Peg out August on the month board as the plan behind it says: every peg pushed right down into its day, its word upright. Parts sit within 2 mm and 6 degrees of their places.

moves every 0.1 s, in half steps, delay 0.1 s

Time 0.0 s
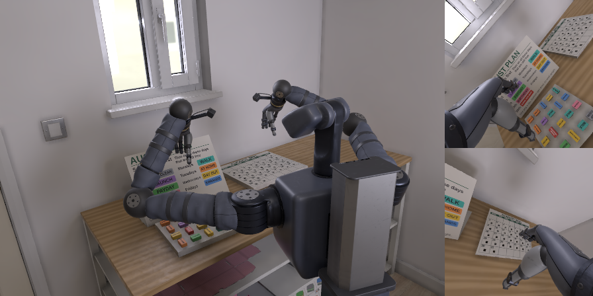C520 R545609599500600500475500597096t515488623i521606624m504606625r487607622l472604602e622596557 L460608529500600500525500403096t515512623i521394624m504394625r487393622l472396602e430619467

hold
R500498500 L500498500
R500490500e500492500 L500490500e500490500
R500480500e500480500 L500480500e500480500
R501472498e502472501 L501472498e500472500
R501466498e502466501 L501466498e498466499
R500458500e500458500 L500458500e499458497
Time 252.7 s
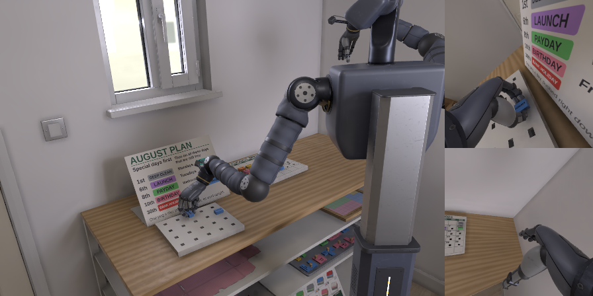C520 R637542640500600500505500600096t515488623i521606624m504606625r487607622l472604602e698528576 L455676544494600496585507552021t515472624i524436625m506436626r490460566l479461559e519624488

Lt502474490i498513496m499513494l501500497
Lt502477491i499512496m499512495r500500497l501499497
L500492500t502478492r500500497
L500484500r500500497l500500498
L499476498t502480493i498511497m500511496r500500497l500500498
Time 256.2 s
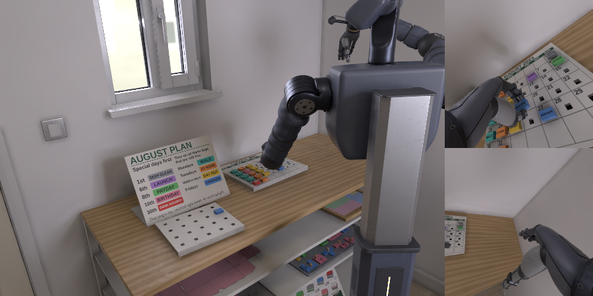C520 R637542640500600500505500600096t515488623i521606624m504606625r487607622l472604602e698528576 L555665651495600505564507423017t515469624i524437625m507437625r490457556l478458551e544621554

L516512530502510499500
L507510515
L502510503
hold
hold
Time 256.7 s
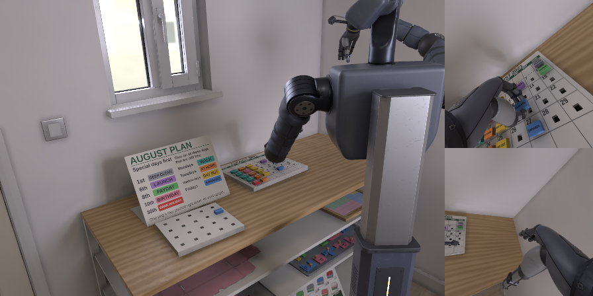C520 R637542640500600500505500600096t515488623i521606624m504606625r487607622l472604602e698528576 L558668657496600506558507419017t515469624i524437625m507437625r490457556l478458551e546620557

hold
L500510497500502500500
L502518496500504500500
L500518497500504500500
L500514500
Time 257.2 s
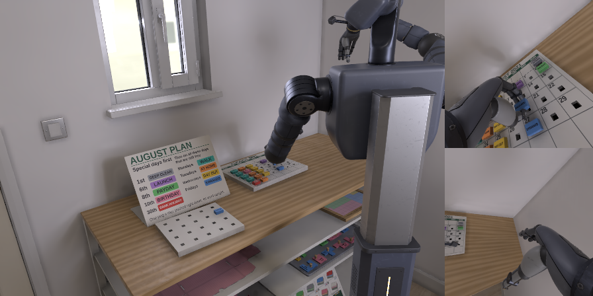C520 R637542640500600500505500600096t515488623i521606624m504606625r487607622l472604602e698528576 L558670656496600506557507418017t515469624i524437625m507437625r490457556l478458551e546620557

L500514500
L502514499
hold
hold
hold
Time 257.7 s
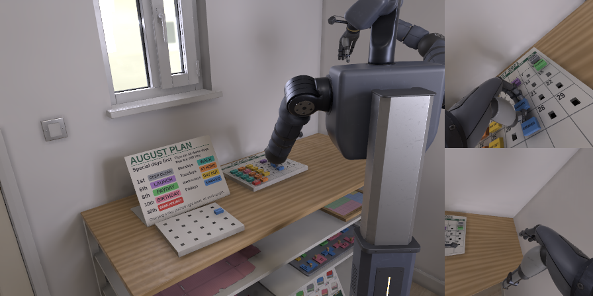C520 R637542640500600500505500600096t515488623i521606624m504606625r487607622l472604602e698528576 L558673656496600506557507418017t515469624i524437625m507437625r490457556l478458551e547621556

L500506500
L500512500
L500512500
L500510500
L500508500
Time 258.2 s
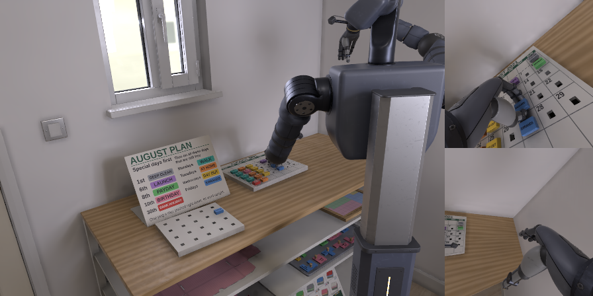C520 R637542640500600500505500600096t515488623i521606624m504606625r487607622l472604602e698528576 L558675656496600506557507418017t515469624i524437625m507437625r490457556l478458551e547621557

Lt502488497i499505499m499506498
Lt501496499i500502499m500502499
L499500498t500501500i500499500m500499500
L499494498t500502500i500498500m500498500
L500486500t500503500i500497500m500497500
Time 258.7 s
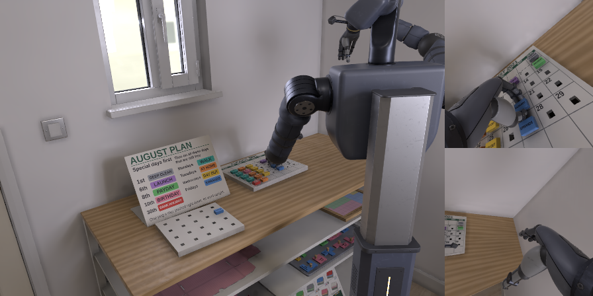C520 R637542640500600500505500600096t515488623i521606624m504606625r487607622l472604602e698528576 L558675656496600506557507418021t515471624i524435625m507435625r490457556l478458551e547621556

L500472500t500504500i500497500m500497500
L499464498m500497500r500501501l500501501
L488460494500508500500i500498500m500498500r500500503l500501504e469496493
L475456487500518500500t500501500m500498500r500501504l500501503
L454454477500530500500t500501500r500504505l501501505
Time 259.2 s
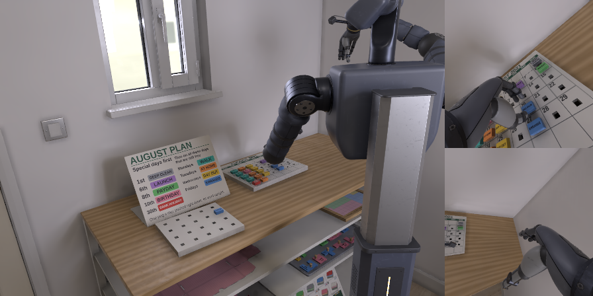C520 R637542640500600500505500600096t515488623i521606624m504606625r487607622l472604602e698528576 L557667656496600506553507416028t515475624i524432625m507431625r490457558l478460554e544620556

L440456466499542498500r500502506l501501504
L430460453499552498500l501501504
L429466442500560500500r500499503l500500502
L435472434500564500500i499500500r500500502l500500501
L442474429499564498500
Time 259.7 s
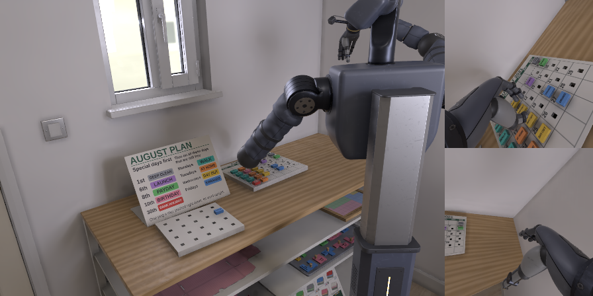C520 R637542640500600500505500600096t515488623i521606624m504606625r487607622l472604602e698528576 L539656642499600507505507400029t515475624i524431625m507430625r490459565l479461559e512615539

L449478425500562497500
L456482425500560497500
L462486426499558498500
L466488428499554498500
L473490430499552498500
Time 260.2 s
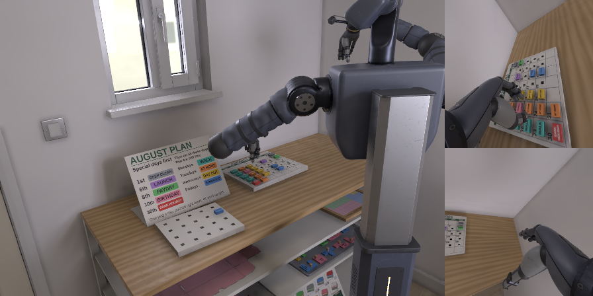C520 R637542640500600500505500600096t515488623i521606624m504606625r487607622l472604602e698528576 L528652623502600506456507410030t515475624i523431625m507430625r490460566l479461559e493599526

L474492431499550498500
L474494429499550498500
L476498425499552498500
L474500419499558498500
L473500414499560498500
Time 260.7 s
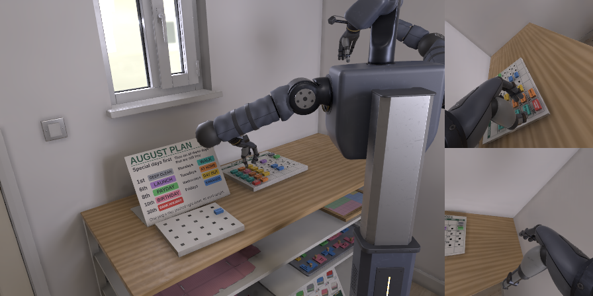C520 R637542640500600500505500600096t515488623i521606624m504606625r487607622l472604602e698528576 L521650601505600504416506446030t515475624i523431625m507430625r490460566l479461559e483583515

L474502411499562498500
L471506411499564498500
L466510412500564500500e491472489
L465514413500562500500e491468492
L461516414497564500500
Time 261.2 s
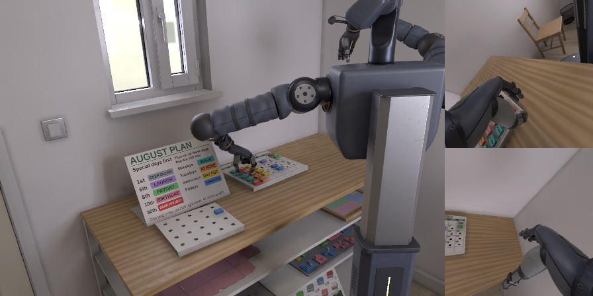C520 R637542640500600500505500600096t515488623i521606624m504606625r487607622l472604602e698528576 L515652580507600501400507496030t515475624i523431625m507430625r490460566l479461559e480576510

L456516418497564500500
L449520423498562501500
L445526426498562501500
L436532431498564501500
L431536438498564501500
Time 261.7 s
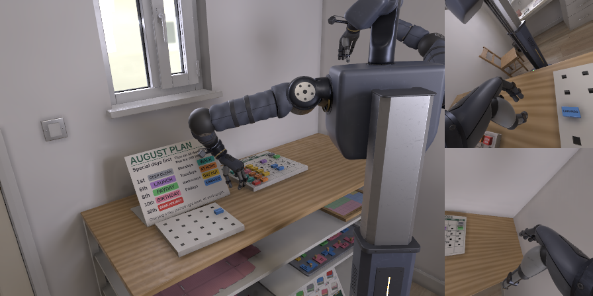C520 R637542640500600500505500600096t515488623i521606624m504606625r487607622l472604602e698528576 L500658557506600497418507557030t515475624i523431625m507430625r490460566l479461559e479572510

L431542448498556501500
L435544459498548501500
L451540473498534501500
L466532483500522503500
L482522494500510503500
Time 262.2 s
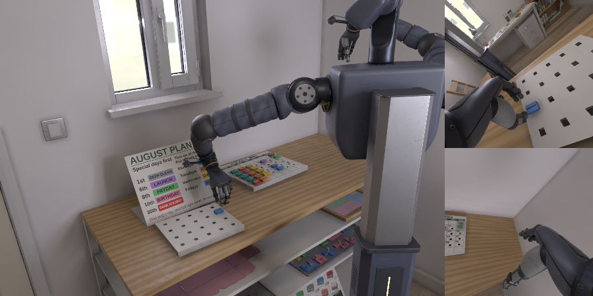C520 R637542640500600500505500600096t515488623i521606624m504606625r487607622l472604602e698528576 L486668547504600494446507584030t515475624i523431625m507430625r490460566l479461559e481579510

L493512498
L499506498
hold
hold
hold
L502512499
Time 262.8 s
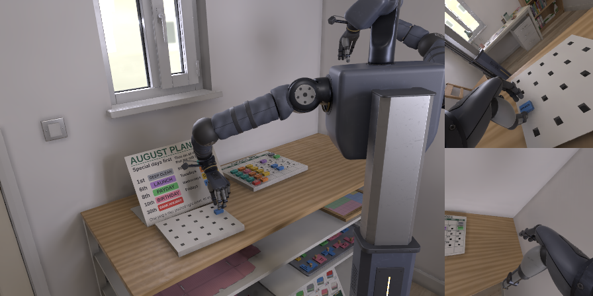C520 R637542640500600500505500600096t515488623i521606624m504606625r487607622l472604602e698528576 L485670547504600494447507585030t515475624i523431625m507430625r490460566l479461559e482581510

L502522499500502500500
L502524499
L499520498t500497500i500503500m500504500
L499514498t500496500i500504500m500505500
L500508500m500505500
